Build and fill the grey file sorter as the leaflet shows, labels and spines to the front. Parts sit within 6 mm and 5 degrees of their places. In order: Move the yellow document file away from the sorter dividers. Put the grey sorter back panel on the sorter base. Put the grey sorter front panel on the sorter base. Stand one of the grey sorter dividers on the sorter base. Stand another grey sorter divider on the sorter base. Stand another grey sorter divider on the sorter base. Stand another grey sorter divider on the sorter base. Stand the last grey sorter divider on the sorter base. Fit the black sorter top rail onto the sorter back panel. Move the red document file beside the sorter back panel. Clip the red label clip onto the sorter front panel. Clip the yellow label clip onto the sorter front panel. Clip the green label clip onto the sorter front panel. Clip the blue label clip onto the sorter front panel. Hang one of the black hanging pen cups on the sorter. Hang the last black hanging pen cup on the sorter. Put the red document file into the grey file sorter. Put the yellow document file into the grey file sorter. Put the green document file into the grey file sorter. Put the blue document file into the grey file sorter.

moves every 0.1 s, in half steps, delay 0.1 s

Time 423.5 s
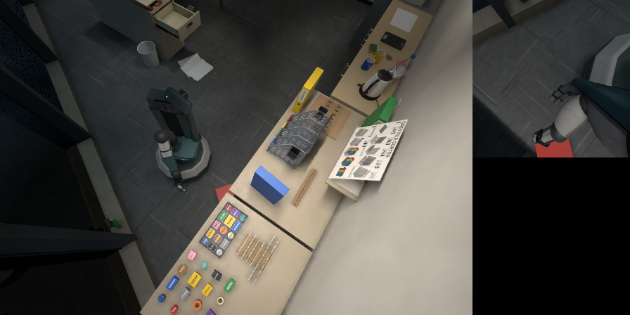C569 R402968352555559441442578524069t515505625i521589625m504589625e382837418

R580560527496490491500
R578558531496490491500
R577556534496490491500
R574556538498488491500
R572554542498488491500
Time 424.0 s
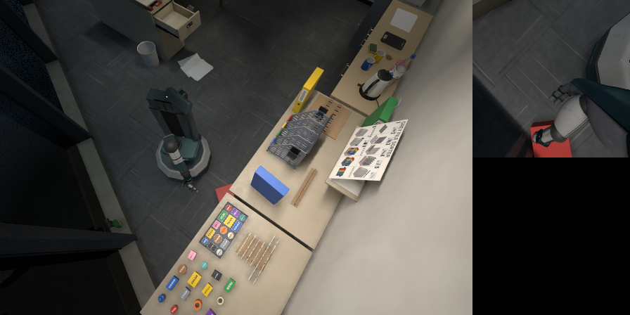C569 R423983359564552443446583516069t515505625i521589625m504589625e397847405

R569552543498490491500
R567550547499490492500
R564550550499488492500
R564550550499488492500
R564550550499488492500
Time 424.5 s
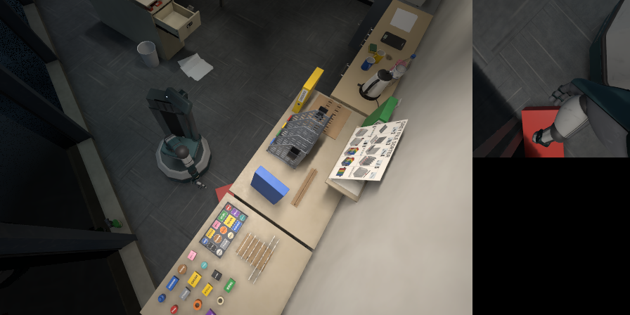C569 R438996369572547449451586510069t515505625i521589625m504589625e415860401

R564550550500490490500
R564550550500490490500
R562550550501488492500
R562550550501488492500
R564550550502490490500
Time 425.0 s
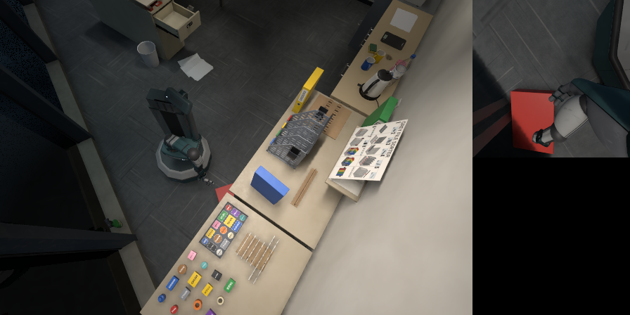C569 R457999382581540457458591505069t515505625i521589625m504589625e432875404

R560548548504492491500
R550538540503492492500
R535528531
R519514518
R507504507500498498500
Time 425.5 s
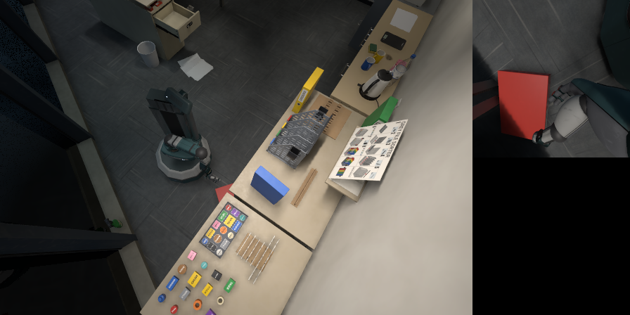C569 R470999393586535463464593504069t515505625i521589625m504589625e444888411

hold
hold
R508514501
R514532501500498500500
R520548502500496502500
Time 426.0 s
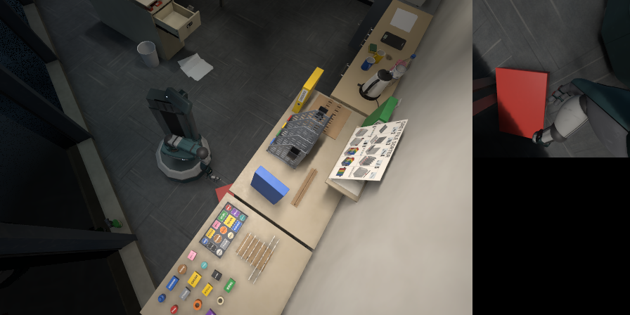C569 R472999394587534464465594504069t515505625i521589625m504589625e445890412

R524556500
R526560501500498500500
R524560502500498500500
R518554499
R513548496
